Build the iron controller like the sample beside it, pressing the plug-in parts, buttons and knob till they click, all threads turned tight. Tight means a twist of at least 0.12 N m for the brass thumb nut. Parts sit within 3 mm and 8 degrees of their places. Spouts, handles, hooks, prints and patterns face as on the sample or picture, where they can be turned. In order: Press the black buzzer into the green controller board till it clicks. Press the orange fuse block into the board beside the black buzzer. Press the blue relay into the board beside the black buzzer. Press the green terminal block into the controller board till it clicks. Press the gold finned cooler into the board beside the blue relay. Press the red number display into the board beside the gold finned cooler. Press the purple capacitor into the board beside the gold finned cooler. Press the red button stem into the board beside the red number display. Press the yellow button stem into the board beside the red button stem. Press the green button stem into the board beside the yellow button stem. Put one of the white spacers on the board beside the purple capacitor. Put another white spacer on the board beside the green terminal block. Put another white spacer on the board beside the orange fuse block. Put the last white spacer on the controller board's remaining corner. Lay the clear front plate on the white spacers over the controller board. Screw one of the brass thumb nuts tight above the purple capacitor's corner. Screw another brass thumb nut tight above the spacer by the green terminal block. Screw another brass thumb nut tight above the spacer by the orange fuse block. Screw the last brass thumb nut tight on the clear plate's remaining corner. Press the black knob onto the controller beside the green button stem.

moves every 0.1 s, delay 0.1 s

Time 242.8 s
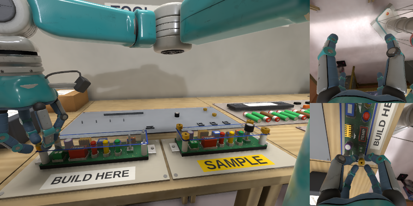C517 R445536301500600500462500407024t500482623i518500623m500519623r481500623e510481334 L389477194500600499569501572126t500573623i573500623m500427623r427500623e397449127 E454517

R501499500500441500500
R501499499500441499500
R500499499501441500500e499495500
R500499499501440500500
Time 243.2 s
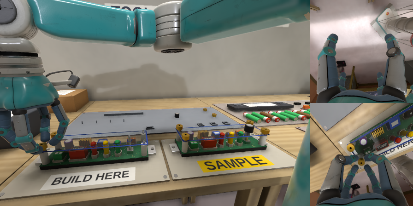C517 R445537302500600500548500412024t500482623i518500623m500519623r481500623e510480334 L389478194500600499569501572126t500573623i573500623m500427623r427500623e397449127 E454517

R501500500500440500500t500503500i497500500m500496500r504500500
R501501500500441500500t500504500i496500500m500495500r505500500
R501502499501445500500m500495500r505500500
R501501499501465500500t500504500i496500500m500495500r505500500
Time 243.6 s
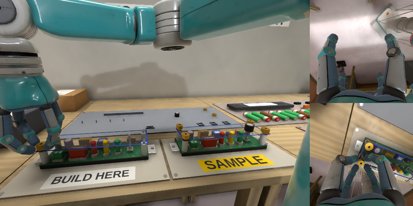C517 R445537302500600500599500483020t500484623i517500623m500517623r483500623e510479334 L389477194500600499569501572126t500573623i573500623m500427623r427500623e397449127 E454517

Rt500504500i496500500m500496500r505500500
Rt500504498i493500497m500492496r507500496
R500499500500500500500t500511493i483500490m500482489r518500489
Rt500518488i475500482m500474481r526500481
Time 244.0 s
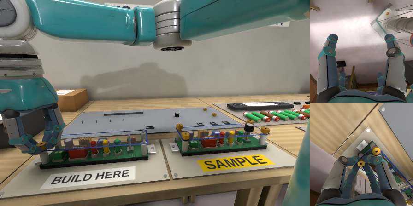C517 R445537301500600500599500514013t500486623i513500623m500513624r487500624e510479334 L389477194500600499569501572126t500573623i573500623m500427623r427500623e397449127 E454517

Rt500514492i481500488m500479487r521500487
R500498500500504500500t500514492i480500488m500479486r522500486
R500497500500525500500
R500497500500547500500t500516490i478500485m500475483r525500483e500498500
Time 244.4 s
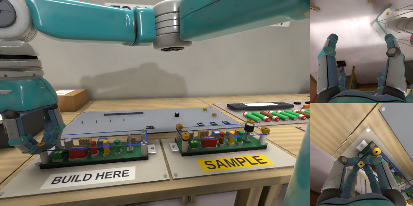C517 R445538301500600500599500512010t500488622i511500621m500511622r488500622e509479334 L389477194500600499569501572126t500573623i573500623m500427623r427500623e397449127 E454517

R500497500500557501500t500518488i475500482m500473480r528500480
R500497500500559501500t500520486i472500479m500470477r530500477
R500497500499560500500
R500497500499560500500
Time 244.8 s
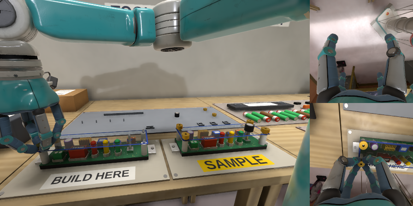C517 R445538301500600500579500438010t500488622i511500622m500511622r488500622e509480334 L389477194500600499569501572126t500573623i573500623m500427623r427500623e397449127 E454517

R500497500500559500500e500499500
R500497500500559500500
R500497500500559501500
R501497501500559501500
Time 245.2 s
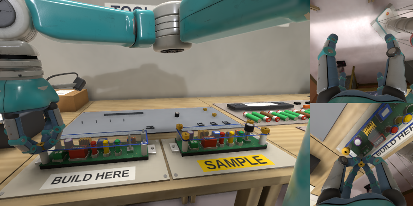C517 R445538301500600500501500400009t500488621i511500622m500511622r488500622e509481334 L389477194500600499569501572126t500573623i573500623m500427623r427500623e397449127 E454517

R501497501500560500500
R500497501500560500500
R501497501500559500500e500500500
R501497501500559500500
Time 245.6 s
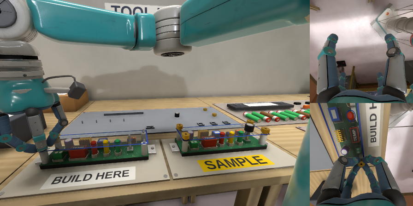C517 R445538301500600500423500437009t500489621i511500622m500511622r489500622e510483334 L389477194500600499569501572126t500573623i573500623m500427623r427500623e397449127 E454517

R501497501500560500500
R501497501500560500500
R501497501500559500500
R501497501500559500500
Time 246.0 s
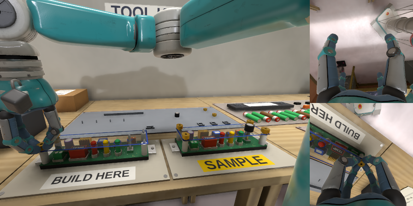C517 R445538301500600500402500521009t500488621i511500622m500511622r489500622e510484334 L389477194500600499569501572126t500573623i573500623m500427623r427500623e397449127 E454517

R501497501500560500500e501502500
R501497500500560501500
R501497500500560501500
R501497501500560500500t500515491i478500485m500476484r523500485
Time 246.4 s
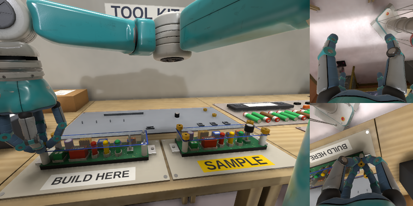C517 R445538301500600500454500589009t500488621i511500622m500511622r489500622e510486334 L389477194500600499569501572126t500573623i573500623m500427623r427500623e397449127 E454517

R501497500499560500500t500505498i492500496m500491496r509500496e501504500
R501497500500556500500t500499500i501500500m500501500r499500500
R501497500500535500500t500498500i502500500m500502500r498500500
Rt500499499i503500500m500503500r498500499
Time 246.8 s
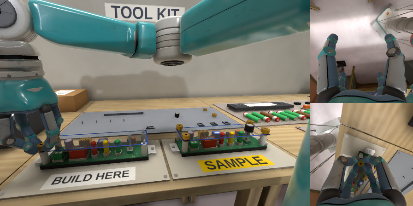C517 R445538302500600500539500592013t500485623i513500622m500512623r487500623e510488333 L389477194500600499569501572126t500573623i573500623m500427623r427500623e397449127 E454517

R500499499500502500500t500499499m500503500r498500499
Rt500499499
hold
R501498499500496500500i502500500m500503500r498500500
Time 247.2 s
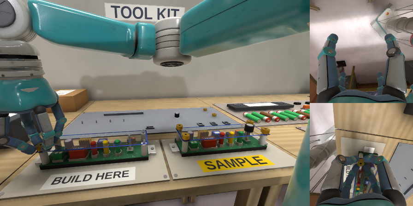C517 R445538301500600500548500587018t500484622i515500622m500515623r484500622e510488333 L389477194500600499569501572126t500573623i573500623m500427623r427500623e397449127 E454517

R501497499500475500500t500499501i503500500m500503500r498500501
R501495500500453500500t500498501i503500501m500503500r497500501
R500496500500443500500e501492502
R501497499500441500500t500498501i502500501e499491501
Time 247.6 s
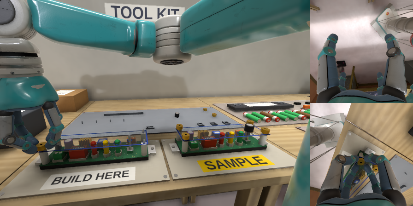C517 R445536301500600500503500600022t500482622i518500623m500518623r482500623e510487333 L389477194500600499569501572126t500573623i573500623m500427623r427500623e397449127 E454517

R501497500501441500500m500501500
R500498500501441500500
R500499499500441500500
R501499499500441500500
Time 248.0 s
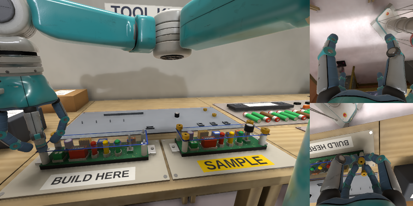C517 R445536302500600501424500565024t500481623i519500623m500519623r481500623e510484334 L389477194500600499569501572126t500573623i573500623m500427623r427500623e397449127 E454517

R501499499500441500500
R500500499500441500500t500504500i496500500m500497500r504500500e499495500
R500501500501440500500t500505500i495500500m500496500
R501502500501444500500t500505500i495500500r505500500
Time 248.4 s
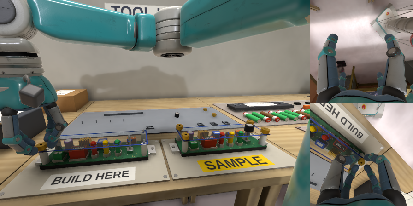C517 R445537301500600500402500482022t500482623i518500623m500518623r482500623e510483334 L389477194500600499569501572126t500573623i573500623m500427623r427500623e397449127 E454517

R501501499500466500500t500505500i494500500m500496500r505500500
R501500500500488500500t500504500m500496500r505500500
R500499500i499500500m500496501
Rt500508495i487500492m500488494r512500493
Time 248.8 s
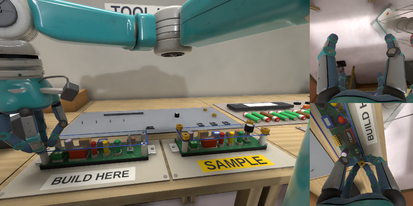C517 R445537302500600500418500443014t500487624i514500624m500515623r487500624e510482334 L389477194500600499569501572126t500573623i573500623m500427623r427500623e397449127 E454517

R500499500500505500500t500515490i476500484m500478486r522500485
R501499500500525500500t500513492i479500487m500481488r519500488
R501498499500547500500t500509495i484500491m500486492r513500493
R500498499500557500500t500512493i478500486m500480487r517500489e499502499
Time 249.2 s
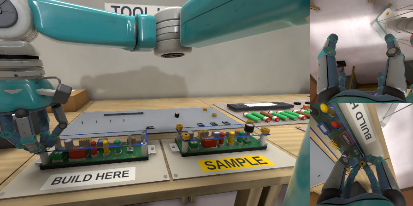C517 R445538302500600500406500466011t500489622i513500623m500513623r489500622e510483334 L389477194500600499569501572126t500573623i573500623m500427623r427500623e397449127 E454517

R500498500500559500500t500511494i481500489m500483490r515500491
R500498500500560500500t500513492i479500487m500481488r518500488
R501499500500500500500t500515491i476500485m500479486r521500486
hold
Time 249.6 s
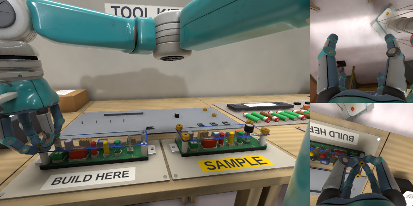C517 R445538301501600500409500541010t500489622i512500623m500512622r489500622e510485334 L389477194500600499569501572126t500573623i573500623m500427623r427500623e397449127 E454517

hold
Rm501479486
hold
Rt500514491i477500485r519500487
Rt500507496i488500494m500490495r510500495
Rt500499500i500500501m500500501r500500501
Rt500498500i502500500m500502500r498500500
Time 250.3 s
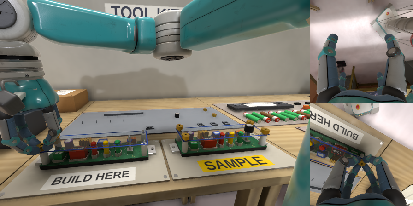C517 R445538301500600500402500520011t500488622i513500623m500513622r489500622e510485334 L389478194500600499569501572126t500573623i573500623m500427623r427500623e397449127 E454517

Rt500497500i503500500m500503500r497500500
Rt500497500i503500499m500503499r496500499
R500499499t500497500m500503500
Ri502500500m500502500
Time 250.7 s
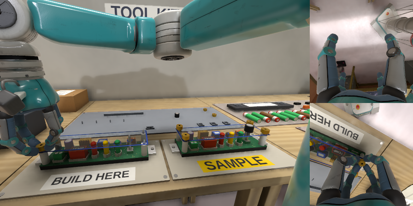C517 R445538302500600500402500520017t500485623i516500623m500516622r486500622e510485334 L389477194500600499569501572126t500573623i573500623m500427623r427500623e397449127 E454517

Rt500498500i502500500r498500500
R501494500t500498500m500501500r498500501
R502486501r498500501
R511483508500498500500m500501500r498500501
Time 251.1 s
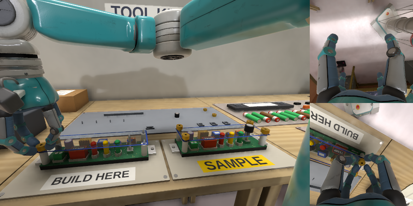C517 R445536302500600500402500520021t500483623i518500623m500517622r483500622e510484334 L389477194500600499569501572126t500573623i573500623m500427623r427500623e397449127 E454517

R524485517500494500500t500499501m500501501
R535490525500491500500m500501501
R541495528500488500500e544493521
R543498530500485500500r499500500
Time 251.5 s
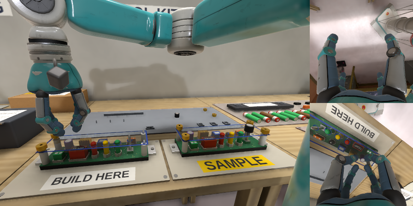C517 R456531310500600500400500510024t500481623i518500623m500519623r482500623e519481340 L389477194500600499569501572126t500573623i573500623m500427623r427500623e397449127 E454517

R544498531501483500500i501500500
R544499531501481500500t500498500i502500500m500502500r498500500
R544499531500480499500
R544499530500479499500
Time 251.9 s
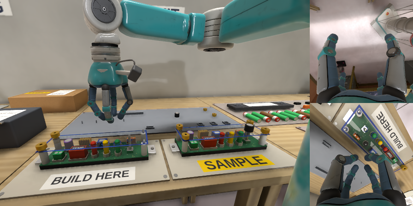C517 R475531324500600500401500483025t500480624i519500623m500519623r481500623e541478347 L389477194500600499569501572126t500573623i573500623m500427623r427500623e397449127 E454517

R544499530500478500500
R543499531500477500500
R543498531501477499500
R543498530501476499500
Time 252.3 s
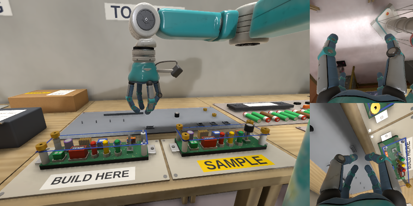C517 R494531338500600500413500452028t500479624i520500623m500521623r480500623e564475347 L389477194500600499569501572126t500573623i573500623m500427623r427500623e397449127 E454517

R544499531500476500500
R544499531500476500500
R543498531500477500500
R543498531500478499500
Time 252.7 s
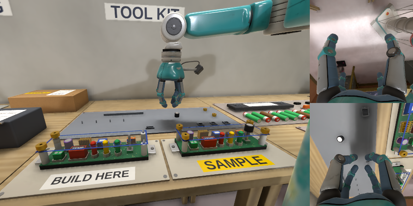C517 R513531352499600500435500424028t500479624i520500623m500521623r480500623e583469342 L389477194500600499569501572126t500573623i573500623m500427623r427500623e397449127 E454517

R543499531501478499500
R543499531501479500500
R543499531500480500500
R543499531500481500500
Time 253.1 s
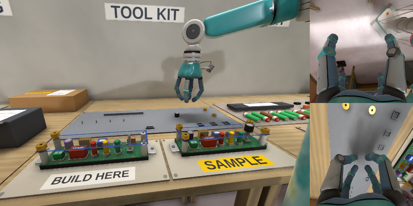C517 R532531366499600500462500408028t500479624i520500623m500521623r480500623e595462334 L389477194500600499569501572126t500573623i573500623m500427623r427500623e397449127 E454517

R543499530500483500500
R541501528500486499500
R537506526500489500500
R526511519501492500500
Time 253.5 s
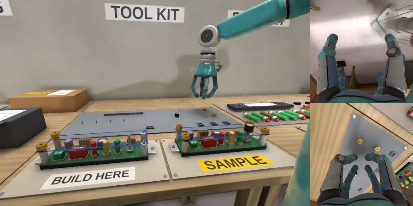C517 R550532379500600500484500401028t500479624i520500623m500521623r480500623e600458330 L389477194500600499569501572126t500573623i573500623m500427623r427500623e397449127 E454517

R513513509
R504510502
R501504500
R500500500
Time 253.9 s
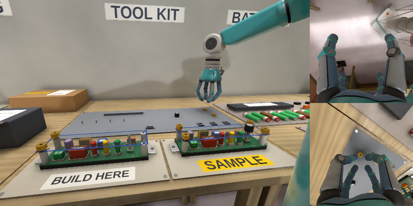C517 R556537382500600500489500401028t500479624i520500623m500521623r480500623e601459330 L389477194500600499569501572126t500573623i573500623m500427623r427500623e397449127 E454517

hold
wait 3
R499499499
hold
hold
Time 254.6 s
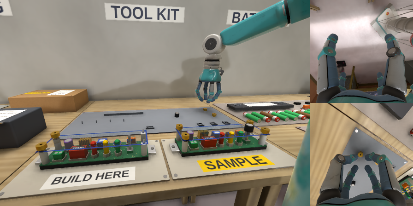C517 R555537382500600500489500401028t500479624i520500623m500521623r480500623e600459330 L389477194500600499569501572126t500573623i573500623m500427623r427500623e397449127 E454517

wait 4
R501506500
R501513501
R500518501499500500500
R500520501t500505500i496500500m500495500r504500500e495508506
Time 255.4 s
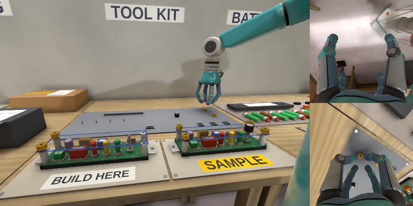C517 R556540383500600500489500401028t500479624i520500623m500521623r480500623e600461331 L389477194500600499569501572126t500573623i573500623m500427623r427500623e397449127 E454517

R501516500t500510499i491500500m500491499r509500500e496504504
R500509500t500506498i493500498m500492497r507500498
R500504500t500503500i498500500m500497500r502500500
Rt500504500i495500500m500496500r505500500
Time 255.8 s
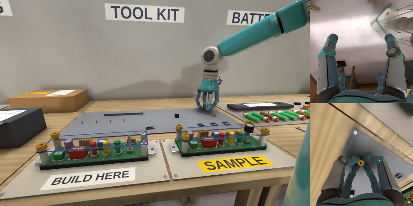C517 R555548383500600500489500401015t500486623i515500623m500514623r486500623e598464332 L389478194500600499569501572126t500573623i573500623m500427623r427500623e397449127 E454517

Rt500501500i498500500m500499500r502500500
Rt500507496i488500494m500489494r512500494
Rt500512491i481500487m500481487r519500487
Rt500515491i479500486m500479486r522500486
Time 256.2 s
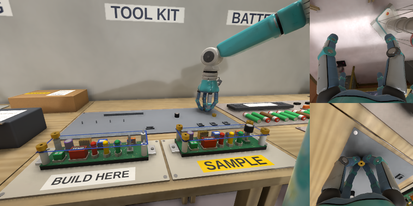C517 R555548383500600500489500401013t500487623i513500623m500513623r487500623e598464333 L389478194500600499569501572126t500573623i573500623m500427623r427500623e397449127 E454517

Rt500513492r520500487
Rt500508496i487500493m500487493r513500492
hold
hold
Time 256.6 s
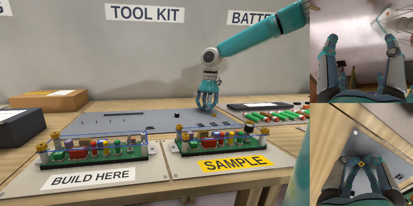C517 R555548383500600500489500401010t500488622i512500622m500512621r488500622e598464333 L389477194500600499569501572126t500573623i573500623m500427623r427500623e397449127 E454517

R501492500t500509495r514500492
R500483499500499500500
R496474495501496500500
R491469489500491500500
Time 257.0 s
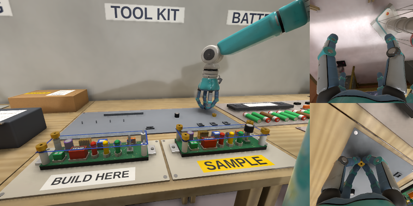C517 R555545383500600500489500401011t500488622i512500622m500512621r488500622e599462332 L389477194500600499569501572126t500573623i573500623m500427623r427500623e397449127 E454517

R481472480500485500500
R472480471500480500500
R468489466500476499500
R466495465500474500500
